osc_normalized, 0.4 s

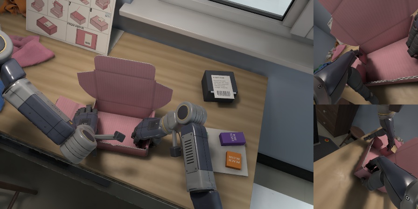R 473 -107 27, 0 0 -100, -24 97 0, 20, tips 16 35 122, 21 69 125, 4 70 125, -12 71 122, -28 69 109. L 433 74 42, 10 7 -99, -85 -51 -12, 96, tips 15 31 112, 21 -124 113, 4 -124 113, -12 -124 110, -29 -120 89. Base. Camera 122 -223 807, 55 16 -82, 38 -92 8

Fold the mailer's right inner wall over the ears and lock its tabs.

[0.008, -0.024, 0.013, 0.111, 0.028, 0.003, 0.93, 0.000, 0.039, -0.013, -0.004, -0.033, -0.010, 0.000, -0.029, -0.010, 0.000, -0.008, 0.005, -0.001, -0.012, 0.000, 0.000, 0.000, 0.000, 0.000, 0.000, 0.000, -1.00, 0.000, 0.000, 0.000, 0.000, -0.001, -0.007, 0.000, 0.000, 0.000, 0.000, 0.000, 0.000, 0.000, 0.000, 0.000, 0.000, 0.000, 0.000]
